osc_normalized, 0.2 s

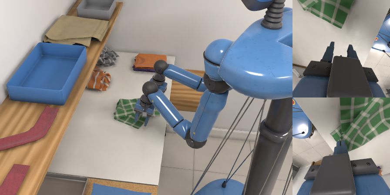R 549 89 859, 9 6 -99, 89 44 10, 3. L 470 262 854, 16 10 -98, -84 -52 -19, 44. Base. Camera -553 1180 2083, 58 -54 -62, -67 -74 2

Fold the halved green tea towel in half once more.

[0.043, -0.041, 0.075, 0.057, -0.015, -0.207, 1.00, 0.013, -0.022, -0.001, -0.010, 0.010, 0.015, 0.06, 0.000, 0.000, 0.000]
